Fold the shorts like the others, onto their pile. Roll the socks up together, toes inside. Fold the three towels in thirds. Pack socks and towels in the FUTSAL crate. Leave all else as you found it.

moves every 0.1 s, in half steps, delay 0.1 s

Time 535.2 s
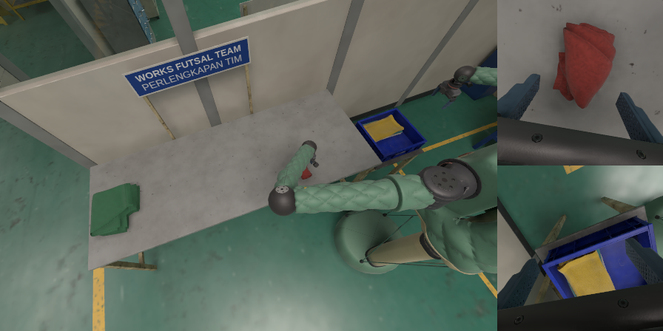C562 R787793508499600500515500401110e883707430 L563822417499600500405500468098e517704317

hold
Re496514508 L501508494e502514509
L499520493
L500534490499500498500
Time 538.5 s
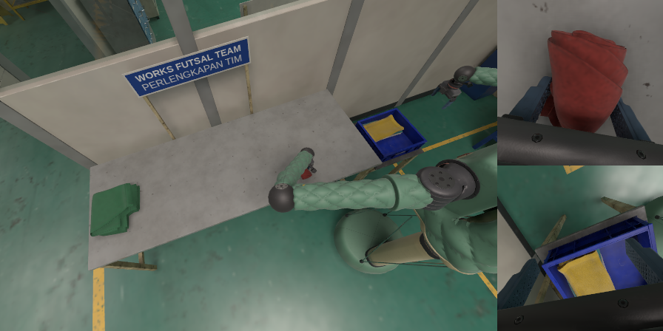C562 R787793508499600500515500401110e883708430 L563838415500600500405500468071e517710322

hold
L500498500500500500497
hold
L500498497500500500497
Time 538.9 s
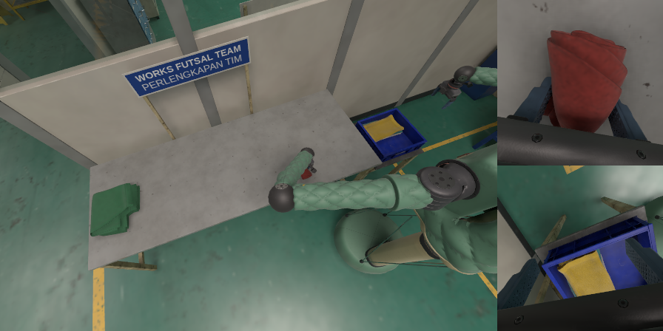C562 R787793508499600500515500401110e883708430 L563838415500600500405500468065e517710322

L500498497
L500498497500500500497
hold
L500498497500500500497
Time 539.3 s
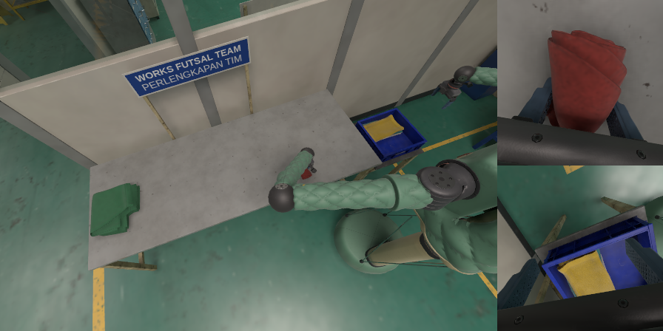C562 R787793507499600500515500401110e883708430 L563838415500600500405500468059e517710322

hold
L502498499500500500497
hold
L500498500502500499497
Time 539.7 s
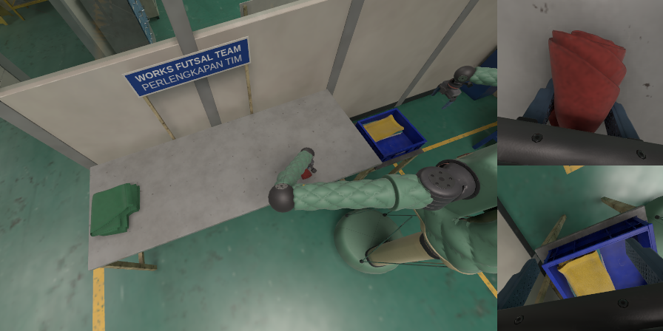C562 R787793507499600500515500401110e883708430 L563838415500600499405500468054e517710322

L499498498
L500498497500500500497e500496516
hold
L500498500500500500497
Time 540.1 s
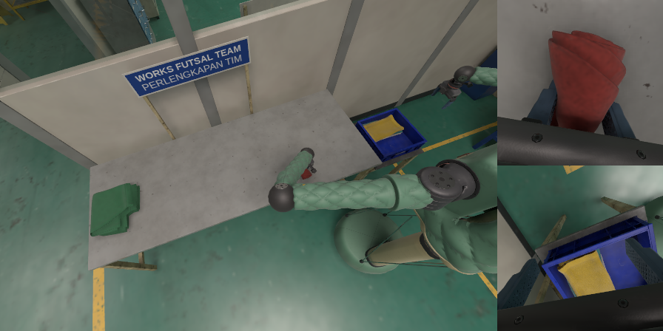C562 R787793507499600500515500401110e883708430 L563838415500600500405500468048e517709323

L499498498
L500496497500500500497
hold
L499498498501500502497
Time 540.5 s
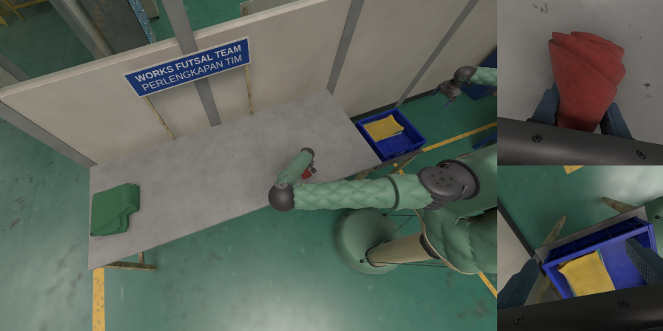C562 R787793507499600500515500401110e883708430 L563838415501600499405500468042e517709322

hold
L502498499500500500497
L502498499
L500498497500500500497
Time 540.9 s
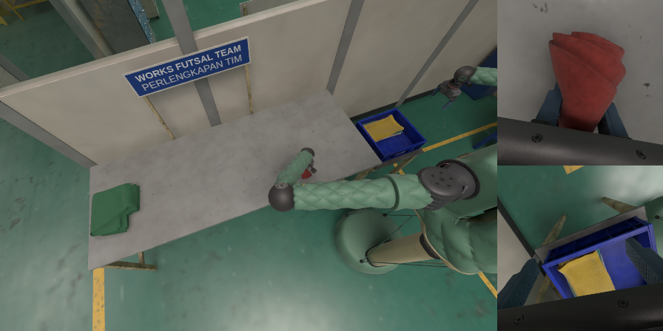C562 R787793507499600500515500401110e883708430 L563838415500600500405500468037e517709323

hold
L500498497500500500497
hold
L500498500500500500497
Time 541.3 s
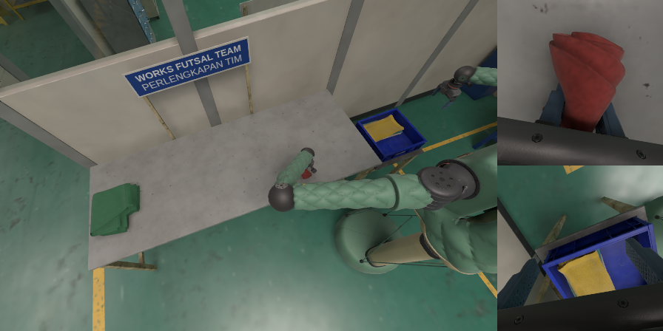C562 R787793507499600500515500401110e883708430 L563838414500600500405500468032e517709323

hold
hold
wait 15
L500492497
L500486497
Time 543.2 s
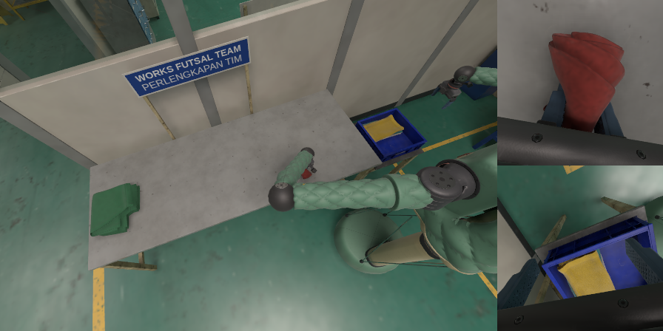C562 R787793508499600500515500401110e883708430 L563838415500600499405500468029e517709322

L502478499
L502472499500500500497
L502468499500500500496
L502466499500500500509
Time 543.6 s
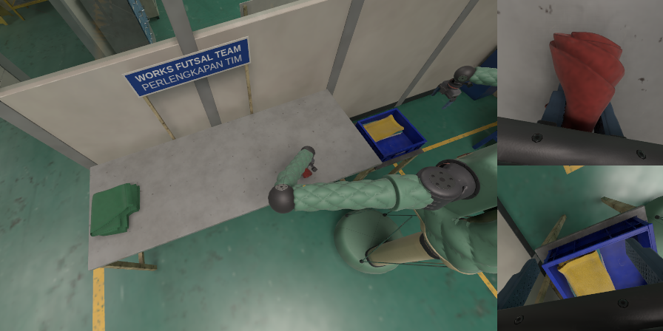C562 R787793507499600500515500401110e883708430 L563833415500600500405500468027e517708320

L504468499500500500497
L508468501
L512470503
L512472503
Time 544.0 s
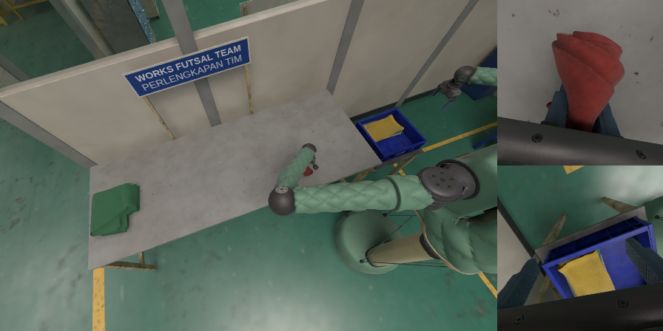C562 R787793507499600500515500401110e883708430 L565826415500600500405500468025e517707318

L510478500
L508482501
hold
L502494499
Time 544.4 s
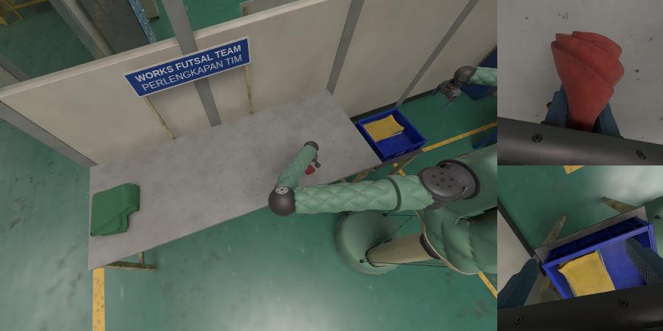C562 R787793508499600500515500401110e883708430 L566823416500600499405500468025e517706317

hold
hold
hold
hold
hold
L499498498
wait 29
L514496504503502500500
L530492509503506500500e500500536
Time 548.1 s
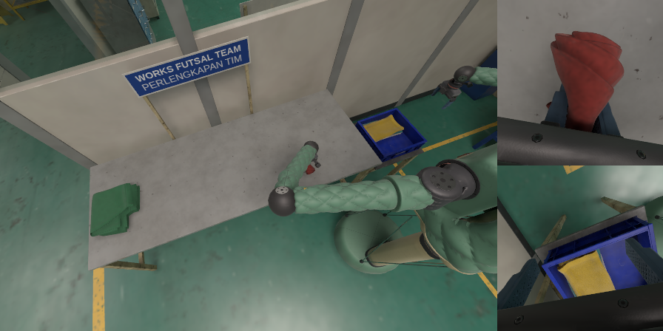C562 R787793507499600500515500401110e883708430 L566823416500600500405500468025e517706318

L548486518500512500500e500498554
L561480525500516500500e501500566
L568482525500518500500e503502572
L568486525500518500500e503502572
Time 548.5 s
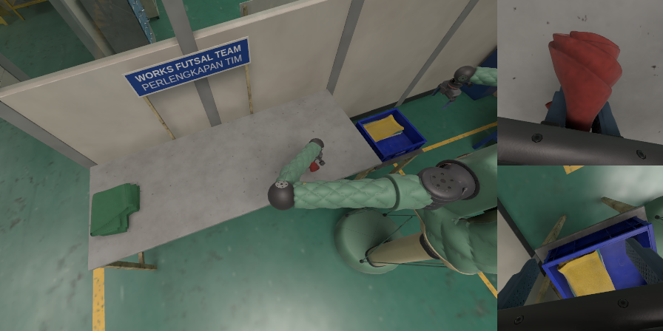C562 R787793508499600500515500401110e883709430 L577821420500600500403500477025e517706328

L570488526500518500500e505506573
L570490523502518499500e510508577
L567494523502520499500e510504577
L570496526500524500500e513504587
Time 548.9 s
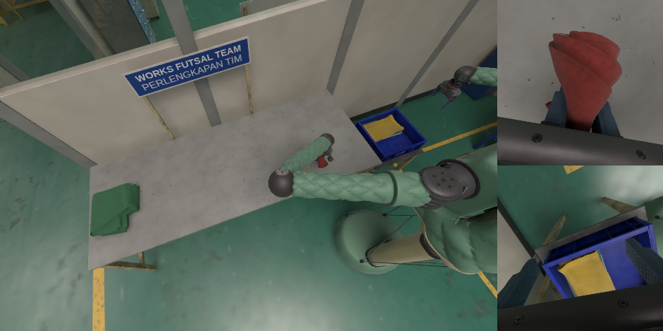C562 R787793508499600500515500401110e883708430 L592819426500600501400500490025e518706342

L570496526500524500500e517504589
L568496525500524500500
L568498525500524500500
L567498523502524499500
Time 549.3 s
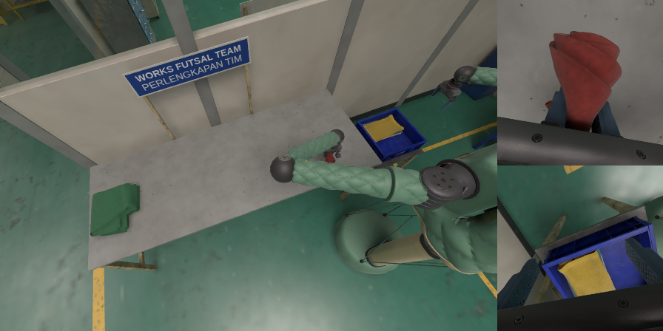C562 R787793508499600500515500401110e883708430 L606818432500600500400500508024e522708359

L568496525502524499500
L568496525500524500500e532504587
L568498525500524500500e536502589
L568498525500524500500e535506582
